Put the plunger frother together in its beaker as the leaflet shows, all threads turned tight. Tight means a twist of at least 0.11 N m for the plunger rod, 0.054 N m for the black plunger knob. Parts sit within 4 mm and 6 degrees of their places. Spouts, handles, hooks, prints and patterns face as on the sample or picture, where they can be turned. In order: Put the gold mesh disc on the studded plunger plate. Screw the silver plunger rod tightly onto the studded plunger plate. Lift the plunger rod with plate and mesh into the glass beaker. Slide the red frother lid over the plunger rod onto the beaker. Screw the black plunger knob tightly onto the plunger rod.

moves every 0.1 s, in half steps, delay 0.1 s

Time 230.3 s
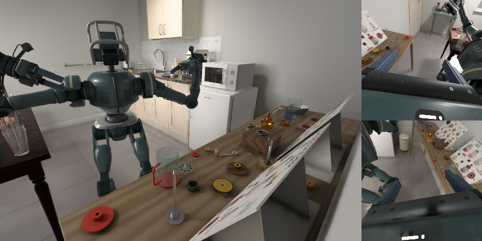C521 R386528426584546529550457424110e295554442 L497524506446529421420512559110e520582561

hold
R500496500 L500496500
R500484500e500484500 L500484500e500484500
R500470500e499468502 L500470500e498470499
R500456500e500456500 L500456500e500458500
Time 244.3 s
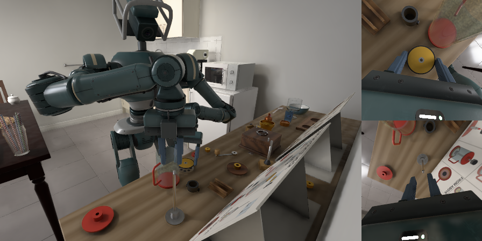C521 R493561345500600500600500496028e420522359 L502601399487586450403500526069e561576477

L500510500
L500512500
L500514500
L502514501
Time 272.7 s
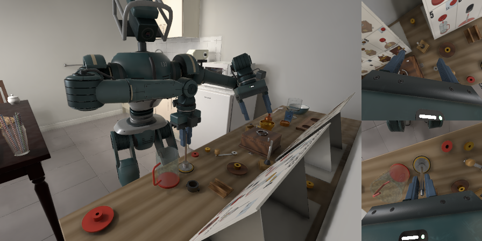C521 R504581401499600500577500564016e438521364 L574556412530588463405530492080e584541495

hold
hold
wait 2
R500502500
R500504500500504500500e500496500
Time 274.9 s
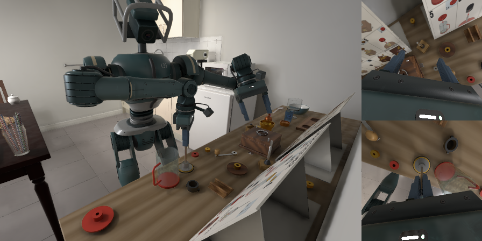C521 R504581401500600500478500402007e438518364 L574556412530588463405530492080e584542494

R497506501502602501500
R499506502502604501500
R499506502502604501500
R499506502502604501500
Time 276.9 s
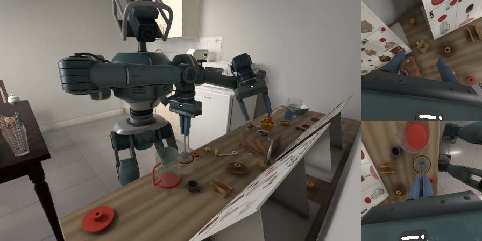C521 R503567400500600500423500564007e437510364 L574556412530588463405530492080e584541495

R493398492500476500500
R493408484500476500500
R490424474500478500500
R480450461500478500500
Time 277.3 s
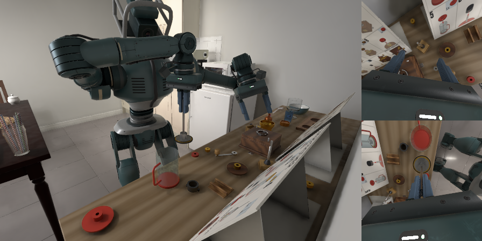C521 R501545398500600500413500549007e434500366 L574556412530588462405530492080e584541495

R472476452498478499500
R460504450498478499500
R450524454500478500500
R453534465500482500500
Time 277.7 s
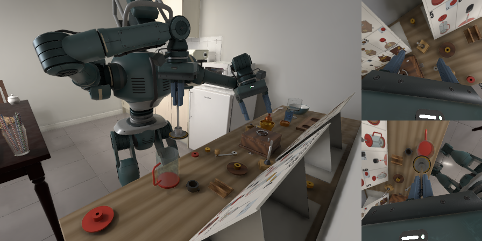C521 R495539389500600500406500533007e426500364 L574556412530588462405530492080e584541495

R462536478499484502500
R478530490499490502500
R490524497500494500500
hold
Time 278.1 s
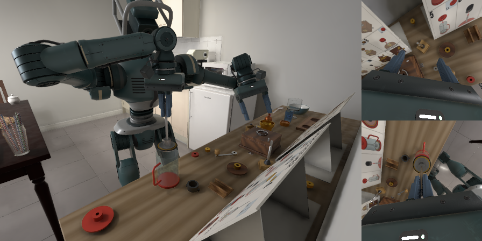C521 R487546383500600500402500522007e417505361 L574556412530588463405530492080e584541495

hold
R500500500
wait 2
R502502501
R502506501
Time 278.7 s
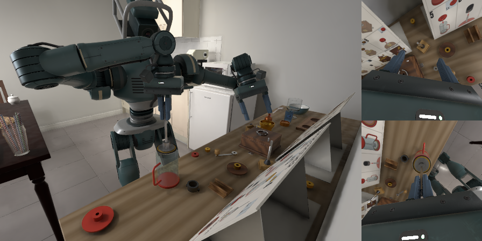C521 R487548383500600500402500521007e416506360 L574556412530588463405530492080e584541495

R503512502
R503516504
R501518503
R500520500
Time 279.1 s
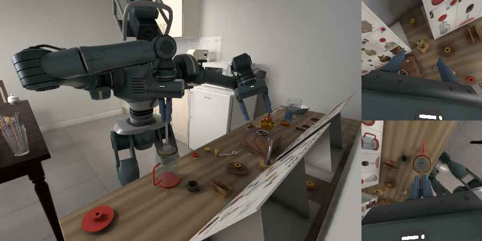C521 R487550384500600500402500521007e416507360 L574556412530588463405530492080e584541495

R500528500
R500538500
R500552500
R500562500
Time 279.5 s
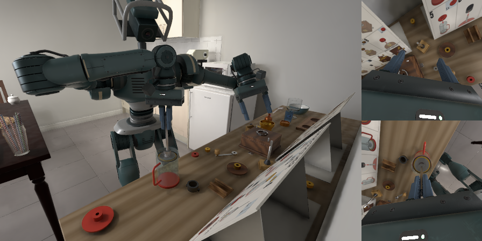C521 R487557384500600499402500521007e416510360 L574556412530588462405530492080e584541495

R500570500
R500570500
R500564500
R500554500
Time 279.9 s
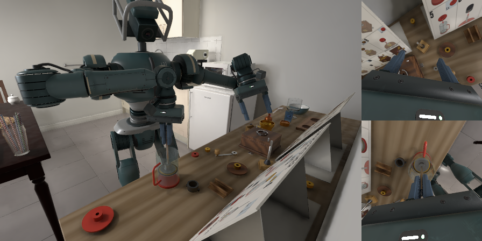C521 R487570384500600500402500521007e416517359 L574556412530588463405530492080e584541495

R500540500
R500528500
R500516500
R502510501
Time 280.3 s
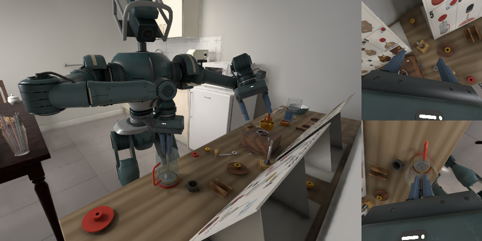C521 R487579384500600500402500521007e416522359 L574556412530588463405530492080e584541495

hold
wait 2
R500504500
R500500500500500500517
hold
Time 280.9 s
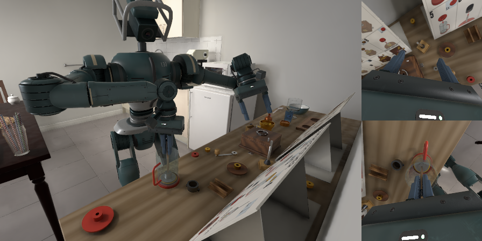C521 R487579384500600500402500521007e416522359 L574556412530588462405530492080e584541495

hold
hold
hold
hold
R500490500
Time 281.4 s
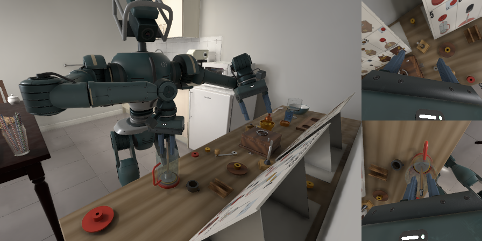C521 R487579384500600500402500521024e416522359 L574556412530588463405530492080e584541495

R500476500
R500458500
R497442498498498499520
R491434492496494500500
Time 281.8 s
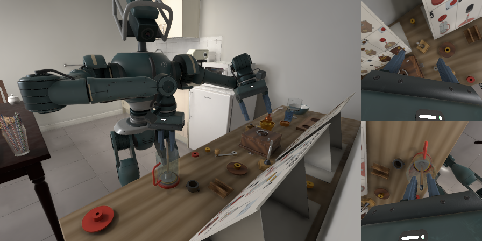C521 R487574384500600500402500521024e416520359 L574556412530588463405530492080e584541495

R483436486493492501500
R471456474488488500500
R457484462484484500500
R444512452482482499500e433498501
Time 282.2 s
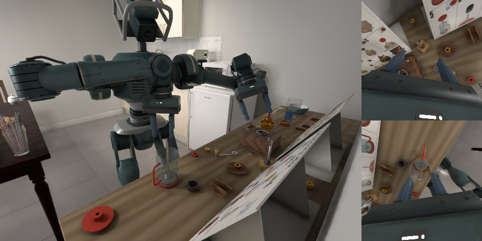C521 R484561380501600494401501514044e412513359 L574556412530588462405530492080e584541495

R434534447482482499500
R429546442482482499500
R430550440482482499500
R430548440481482501500
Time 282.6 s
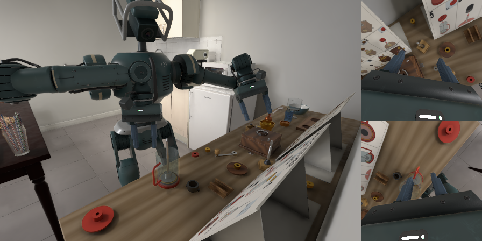C521 R470567369503598481400503500044e395515360 L574556412530588462405530492080e584541495

R431546438481482501500
R431546436480482498500
R432548437480482498500
R438548440482482499500e426514541
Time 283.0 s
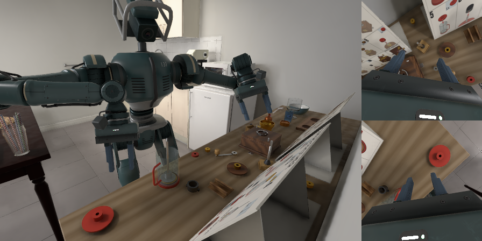C521 R455578355508595468401503486044e375521366 L574556412530588462405530492080e584541495

R445550444484482500500e438512541
R457546458484486500500e455512532
R468542471487488499500
R484532484491492500500
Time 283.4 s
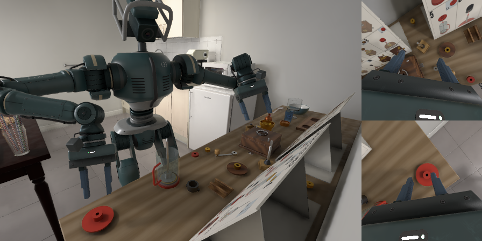C521 R443588343513590458404501473044e362525374 L574556412530588462405530492080e584541495

R495522493496496500500
R499512497
hold
R499500502500500500500
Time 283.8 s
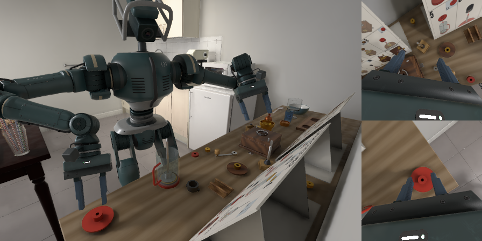C521 R441594341515588455405500469044e360526376 L574556412530588463405530492080e584541495

hold
R500500500
R500504500
R502508501
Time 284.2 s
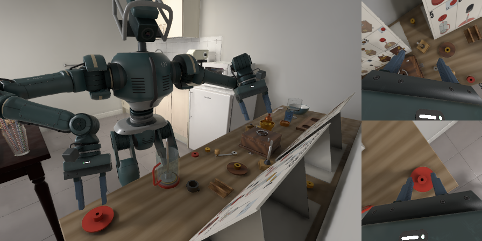C521 R440594341515588455405500469044e360526376 L574556412530588463405530492080e584541495

R502516501
R502522501
R502528501
R503532502
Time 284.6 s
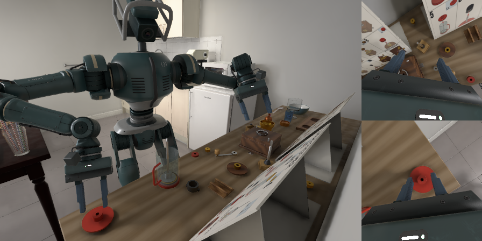C521 R441597341515588455405500469044e361527376 L574556412530588463405530492080e584541495

R502528501
R500522500
R500514500
R500508500
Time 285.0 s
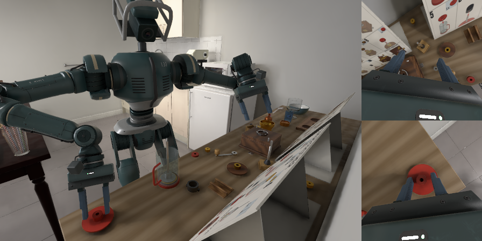C521 R441603342515588455405500469044e362529375 L574556412530588463405530492080e584541495

hold
hold
R500500500500500500476
hold
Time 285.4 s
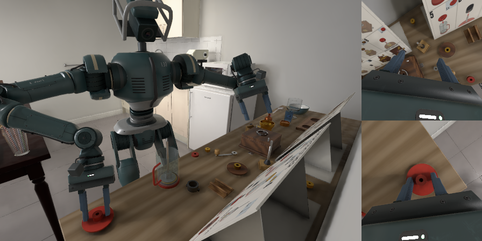C521 R441604342515588455405500469044e362530374 L574556412530588463405530492080e584541495

hold
hold
hold
hold
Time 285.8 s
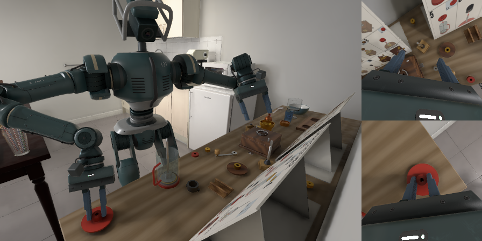C521 R441604342515588455405500469025e362530374 L574556412530588463405530492080e584541495

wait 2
R502490501500496500500 L506500506499496502466
R504478505500492500500 L514498512501492503500
R508458507500486500500 L525496521500484504500
R512444511500478500500 L536496530499478506500
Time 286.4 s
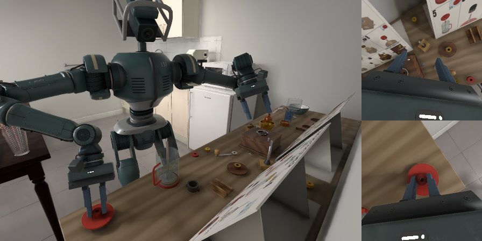C521 R442601342517588456407500464025e361529375 L576556413531588464405528488066e584540496

R521428519500472500500 L549496539500472509500
R531418527500468500500 L557496546500466512500
R539416536500466500500e499474497 L559496547500464512500
R547420543500464500500e509474492 L558494549500464512500
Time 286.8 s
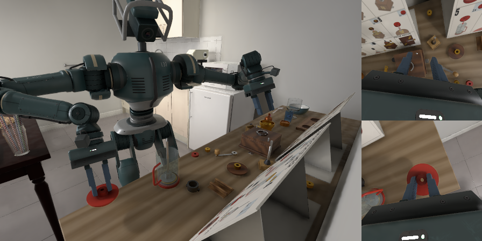C521 R447584347526588460417500445025e358525377 L587555422531590471408521466046e584537504

R554426551500466500500e520474484 L559496549500464512500
R558428556500466500500 L560498548499464511500
R556434559500466500500 L559500547500464512500
R553436564500468500500 L559500549500462512500
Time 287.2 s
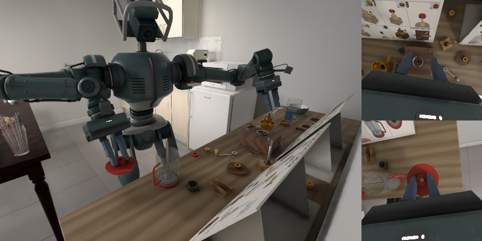C521 R459568358536588468434500425025e363519374 L601554433530593479419513443046e583533513

R551446565500468500500 L558504549501464510500
R550456562500470500500 L558506549501464510500
R540470552501474498500 L558506549500464512500
R529482539501478498500e524482490 L557508546499464511500
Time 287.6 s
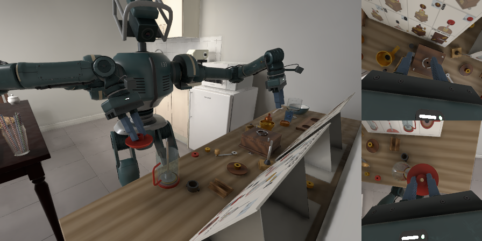C521 R470557372542588477453499412025e372514368 L613555443526596487437507422046e582530518

R517496523500486500500 L548514541499464511500
R509504512500492500500 L540526534500464512500
L529540526501464510500
L518552517501464510500
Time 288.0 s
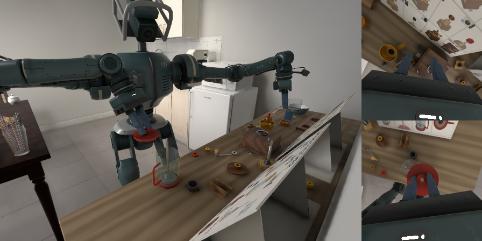C521 R473556377544588481462500408025e376512367 L624560452520598493461501408046e581529520

L507564508500464512500
L499572502500464512500
L497576501501464510500
L496576503501464510500
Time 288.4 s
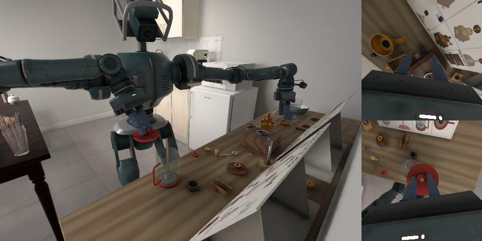C521 R473556377544588481462500408025e376512367 L625574453512599498487499401046e581531519

L497574501499466511500
L497572501499466511500
L497564501500470509500
L497552501501476507500
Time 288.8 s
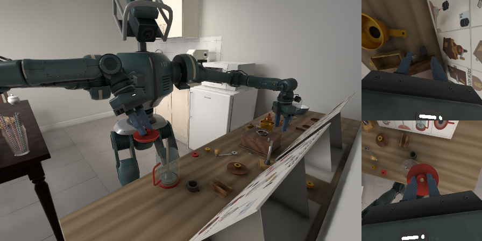C521 R473556377544588481461500408025e376512367 L624589453505600500511499401046e581536517

L500536500500482504500
L500522500500488504500
L500510500
hold
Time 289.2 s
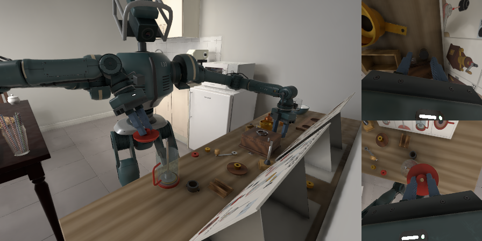C521 R473556377544588481461500408025e376512367 L624597453500600500525500403046e581539515

hold
hold
R508500502
R517502507
R528504511
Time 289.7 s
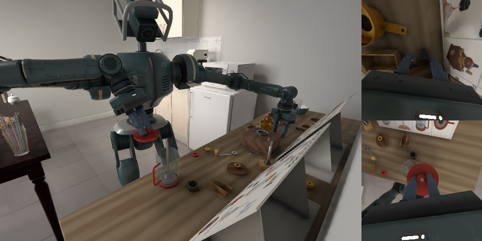C521 R473556377544588481461500408025e377512366 L624598453500600500526500403046e581540515

R537506516
R547508519
R550508521
R540510518
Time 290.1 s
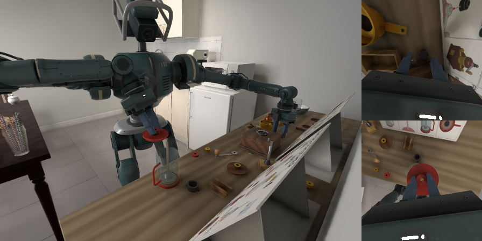C521 R480557380544588481461500408025e387511363 L624598453500600500525500403046e581540515

R529510514
R517506507
R507504504
R502502501
